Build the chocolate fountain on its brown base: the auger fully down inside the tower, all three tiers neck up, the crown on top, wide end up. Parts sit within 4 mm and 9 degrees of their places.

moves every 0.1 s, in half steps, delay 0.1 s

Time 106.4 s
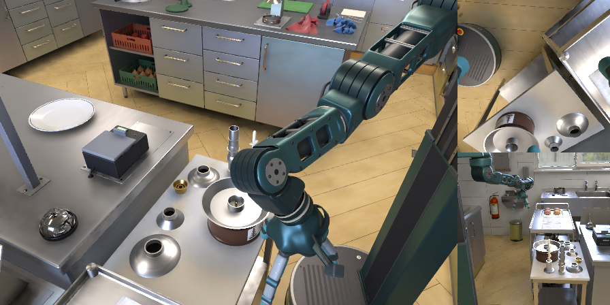C539 R530636335500600500400500507148t500416653i573542653m427542653e559569381

hold
R491504504500498502500t500506500i495497500m505497500
R480512511497496508500t500512500i490494500m510494500
R462522520496492513500t500511500i490494500m510494500
R446536531494486519500t500509500i491495500m509495500
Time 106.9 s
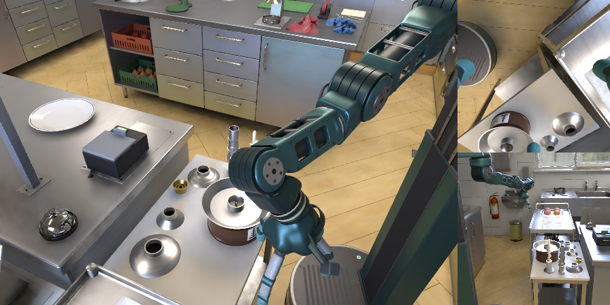C539 R525639337495600498400495504131t500426653i564537653m436537653e559572383

R427540542495480526500t500506500i491495500m509495500
R417546556497474530500t500505500i491495500m509495500
R412544570491466527500t500505500i491495500m509495500
R418544583484460520500t500507500i491495500m509495500
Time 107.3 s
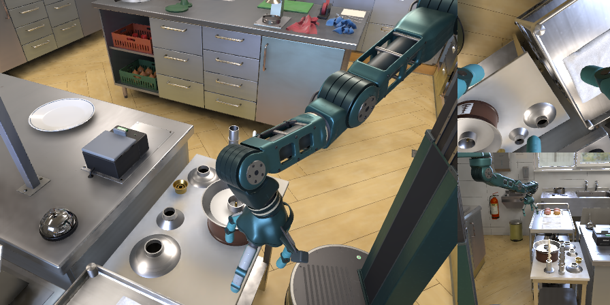C539 R508648348477597490404476485110t500434653i554531653m446531653e556581391

R428538597476456512500t500508500i490495500m509495500
R438532607468454506500t500508500i490494500m510494500
R449522615469454505500t500508500i490494500m510494500
R457508616474454508500t500508500i490494500m510494500
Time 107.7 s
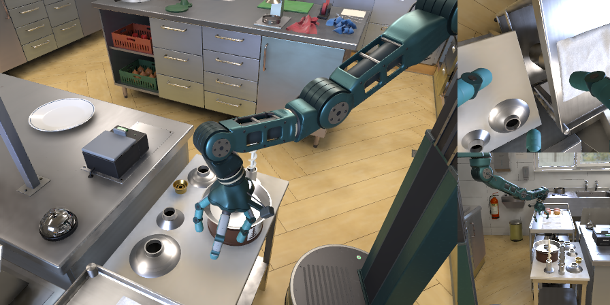C539 R492655373480589460417463459084t500444653i541524653m459524653e551592410

R463498617484456509500t500508500i491495500m509495500
R467490616494460509500t500508500i495497500m505497500
R471482615503464509500t500511500i496498500m504498500
R473474615509466506500t500504499i498499499m502499499
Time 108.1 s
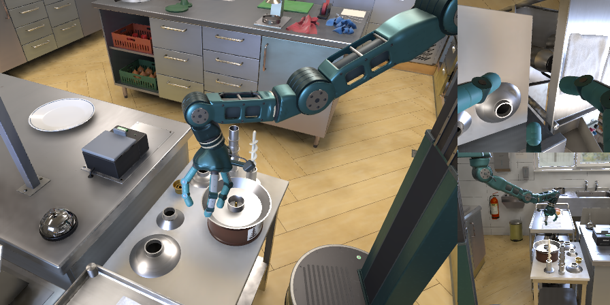C539 R486652398487587452434456438066t500456653i534520653m466520653e547591425

R475468613515470505500t500508498i487493496m513493496
R479462614522472502500t500503500i499500500m501499500
R484458613524476500500t500504501
R486454611527478499500t500504500i498499500m502499500
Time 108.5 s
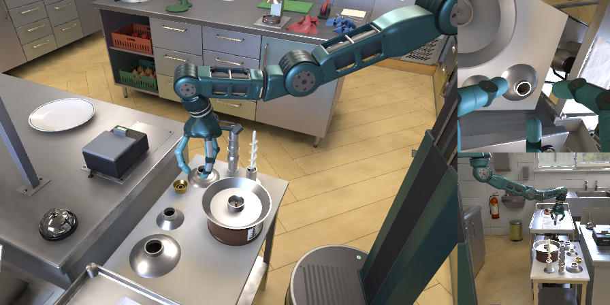C539 R482645421494592462448464423057t500460652i530518652m470517652e542583434

R490456610527478497500t500502500i503502500m497502500
R494456611527478497500i502501500
R500462614527478497500
R503468616525478496500
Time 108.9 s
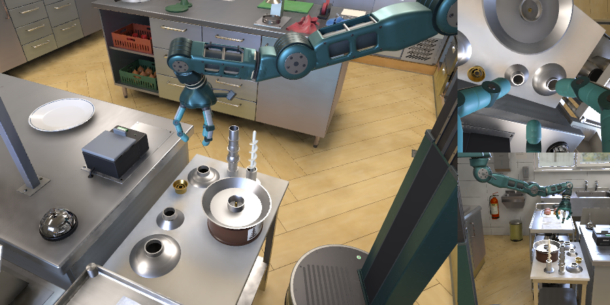C539 R481636446501598480461482410059t500462652i532519652m468519652e539577440

R512482616523478496500
R519500617521476496500
R531522611517476497500
R542540603512474500500
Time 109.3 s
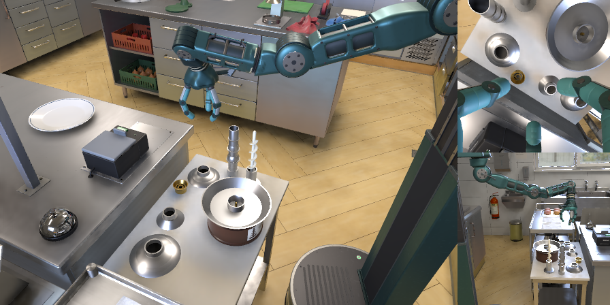C539 R486637474506600496479497402060t500462652i533519652m467519652e542584449

R555558589508474503500
R566568573505474505500
R569566555503476505500
R566558538501480506500
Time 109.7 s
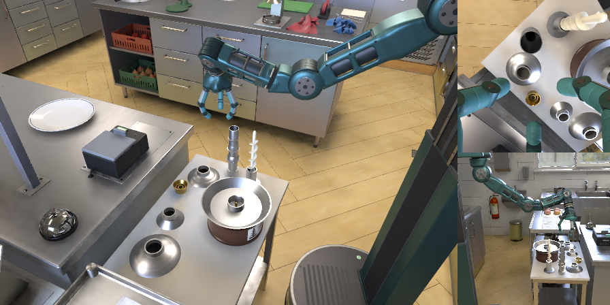C539 R498649488504600500496500400060t500462652i533519652m467519652e557605454

R555544522501484506500
R539530511501490504500
R521514506499494504500
R508506501
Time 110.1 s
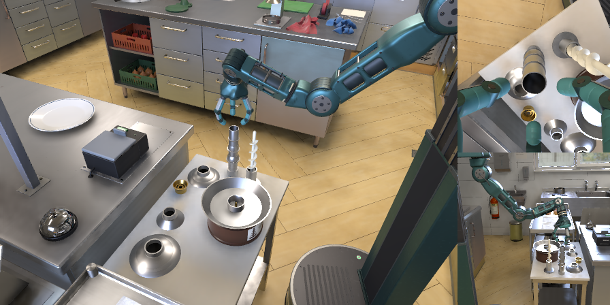C539 R507656491500600500505500400060t500462652i533519652m467519652e569615455

R500502500500500500500
hold
hold
R500506500t500505500i496498500m504498500
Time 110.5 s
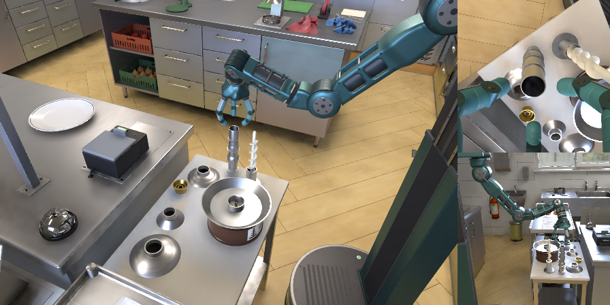C539 R507656491500600500505500400060t500462652i533519652m467519652e569615455

R500518500
R502534500t500505500i496498500
R502544500t500505500i496498500m504498500
R500542500t500505500i496498500
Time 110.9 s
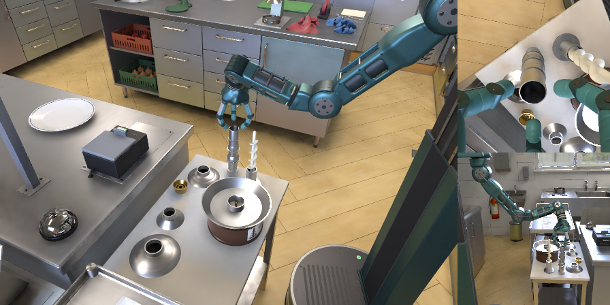C539 R507664491500600500505500400048t500469652i528516652m471516652e570616454

R500536500t500505500i496498500m503498500
R500528500t500505500i496498500m503498500
R500522500t500505500i496498500m503498500
R500514500t500505500i496498500m503498500
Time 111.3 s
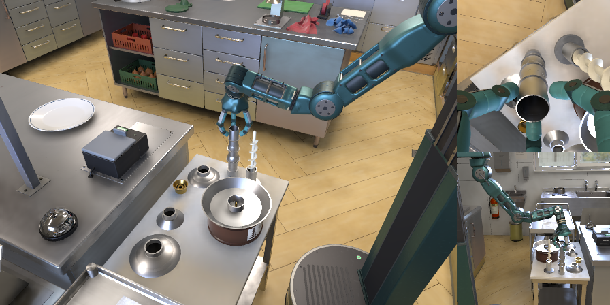C539 R507669491500600500505500400039t500474652i524514652m475515652e570616454

Rt500505500i496498500m503498500
Rt500505500i496498500m503498500
Rt500499500i501500500m503498500
Rt500504498i494497497m505497498
Rt500512494i484491492m515492493
Rt500516493i481489490m517490491
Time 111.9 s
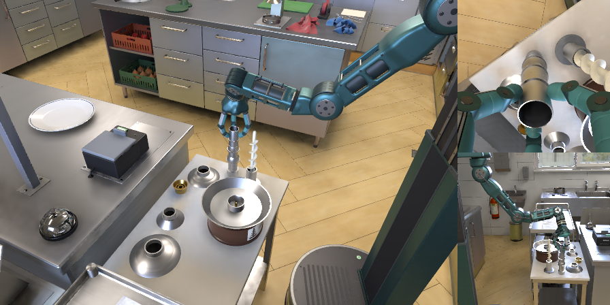C539 R507670491500600500505500400031t500478652i521512652m478513652e571616454

R500490500i482490492
R501476496500498500500t500513494
R499456484500490500500
R500442467500482500500i483490491
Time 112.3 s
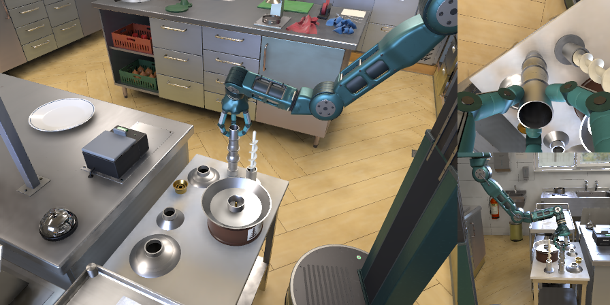C539 R507665490500600500508500400030t500479652i520512652m478513651e571617453

R502430454500474500500t500514494i481489490m518490491
R504424446500468500500t500516493i479488489m520489490
R502428445500464500500t500518491i477486486m522487488
R501436447500462500500t500519491i476486485m524487487
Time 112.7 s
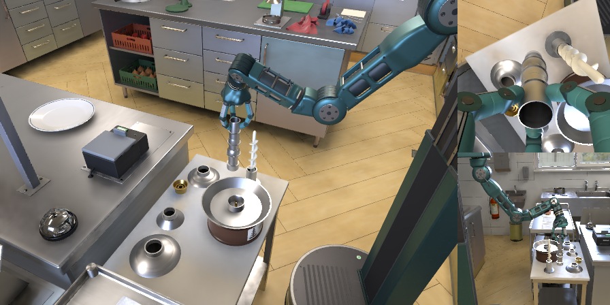C539 R507650479500600500530501405030t500479652i520512652m478513651e572618449

R502446443498462500500
R501454439498462498500i476486486
R502464435500462498500
R500470431500462500500
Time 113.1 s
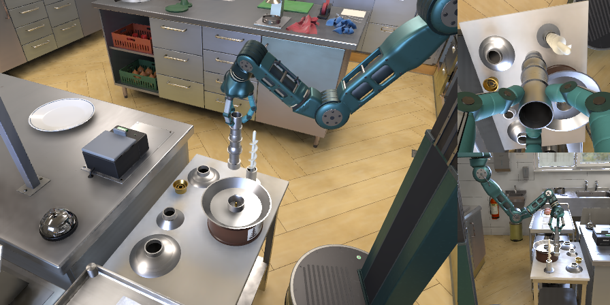C539 R507640466500600501556500417029t500480652i520512652m478513651e572619445

R501480427498464500500
R501488425498464500500
R502494421498462500500
R501498415498462500500
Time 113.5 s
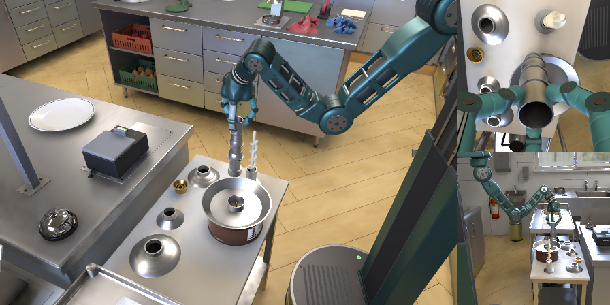C539 R508638452500600500574500433029t500480652i520512652m478513651e574620439

R500502413500466500500
R500506413500470500500
R501510429498476500500
R501512451498484500500
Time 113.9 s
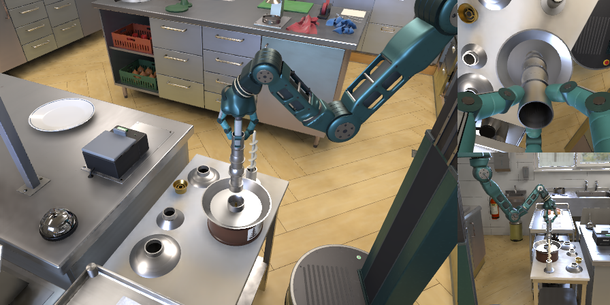C539 R508639434500600500589500454029t500480652i520512652m478513651e576621432

R500510476
R501504492
hold
R500498500
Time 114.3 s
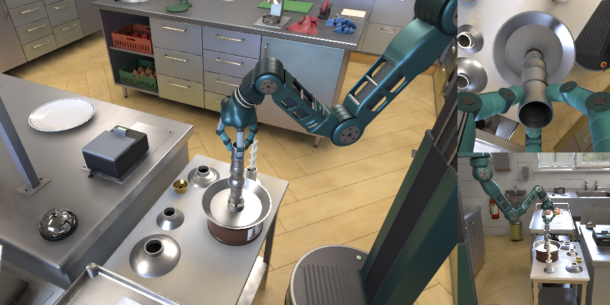C539 R508641429501600500591499458029t500480652i520512652m478513651e576621431

hold
R500500500
R500504500
R500508502
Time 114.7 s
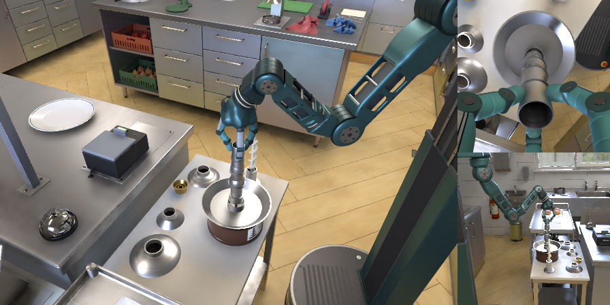C539 R508641429500600500591499458029t500480652i520512652m478513651e577621431

R500508502
R500508500
R500508498
R500508500
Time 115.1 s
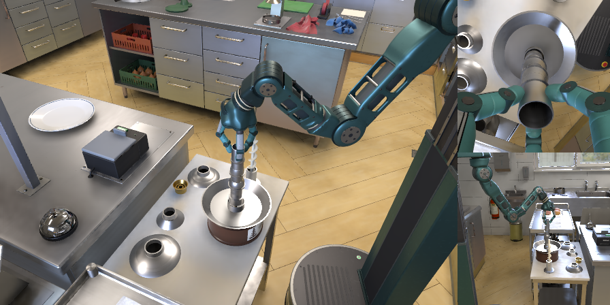C539 R508643429501600500591499458029t500480652i520512652m478513651e578622431

R500510500
R502510500
R502508500
R500508500
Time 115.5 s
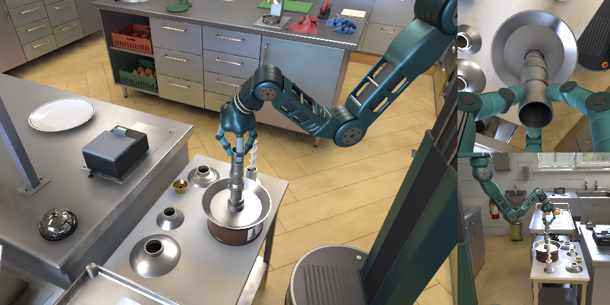C539 R508645429501600500591499458029t500480652i520512652m478513651e579623431

R500508500
R500508500
R500508500
R500508500
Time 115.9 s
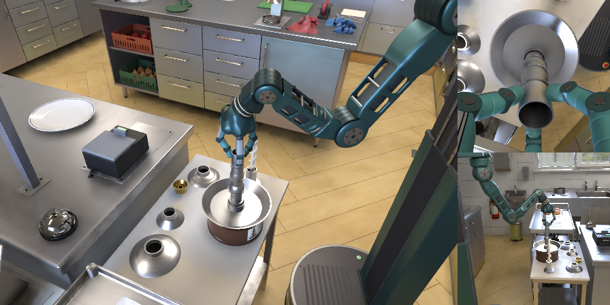C539 R508648429501600500591499458029t500480652i520512652m478513651e580623432

R500508500
R502506500
hold
hold
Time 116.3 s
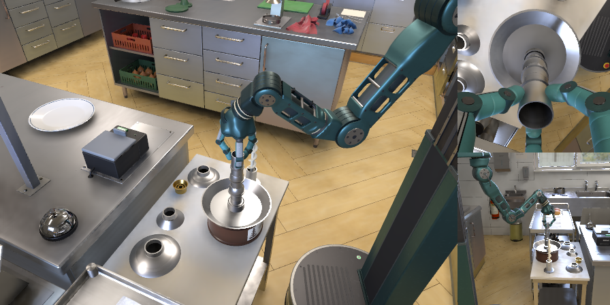C539 R508649429500600500591500458029t500480652i520512652m478513651e580623432

hold
Rt500496499i499499498m501500498
Rt500488501i510506502m491505501
Rt500489500i512507503
Rt500487501i512507503m489506502
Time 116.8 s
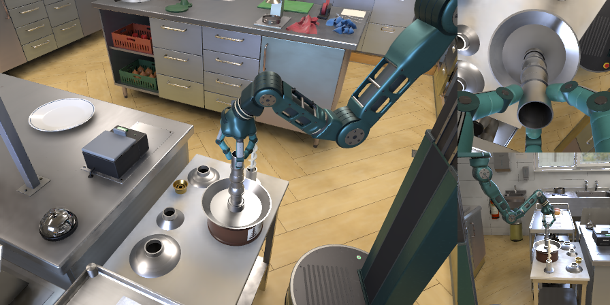C539 R508649429500600500591499458040t500473652i524514652m475515651e580623432

R500502500t500485501i513507502m489506501
Rt500484501i513507502m490506501
Rt500484500i513508501m490506500
Rt500489499i513508500m490506499
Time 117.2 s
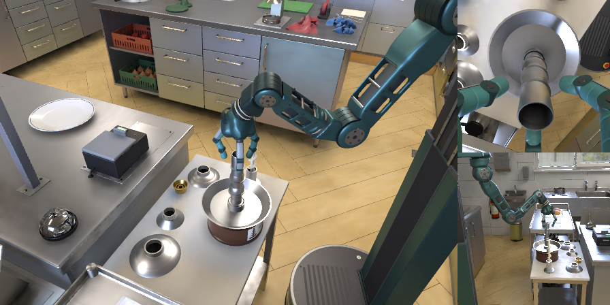C539 R508649429501600500591499458073t500455653i540523656m462522653e580624432

Ri513508499
Rt500497500i513508499m495503500
Ri513508498
Ri513508497
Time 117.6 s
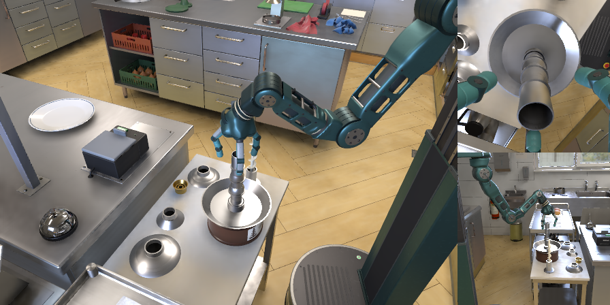C539 R508649429501600500591499458097t500446652i555532655m454527652e580624432

R500496500i513508496
R498486500i513508496
R496472499i513507495
R483462495i513507494
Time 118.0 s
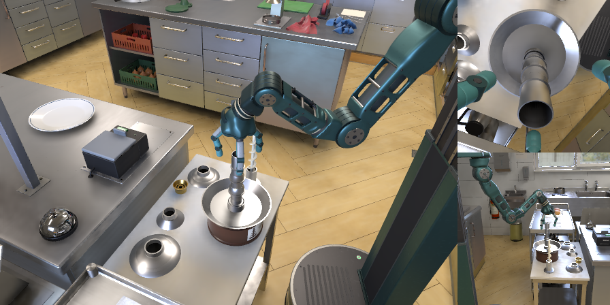C539 R508646429500600500591499458112t500446652i573542650m453527653e579623431

R464454487i512507494
R439454477497500504500i512507493
R420456469495500507500i512507492
R409468461492500511500i510506493
